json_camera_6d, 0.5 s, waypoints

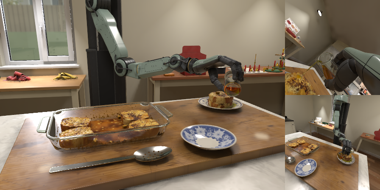R 343 -46 843, 43 77 -48, 55 -64 -53, 50, tips 19 19 149, 27 86 150, 5 89 150, -16 84 145. Camera 331, -1 -96 -27
{"arm": {"position": [0.343, -0.046, 0.843], "rotation": [0.715, 0.032, 0.698, 0.550, -0.642, -0.534], "gripper": 0.050, "thumb": [0.019, 0.019, 0.149], "index": [0.027, 0.086, 0.150], "middle": [0.005, 0.089, 0.150], "ring": [-0.016, 0.084, 0.145]}}

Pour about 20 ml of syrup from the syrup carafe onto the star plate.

{"arm": {"position": [0.343, -0.042, 0.843], "rotation": [0.722, -0.132, 0.679, 0.506, -0.569, -0.649], "gripper": 0.034, "thumb": [0.019, 0.043, 0.145], "index": [0.027, 0.074, 0.147], "middle": [0.005, 0.081, 0.148], "ring": [-0.016, 0.082, 0.145]}}
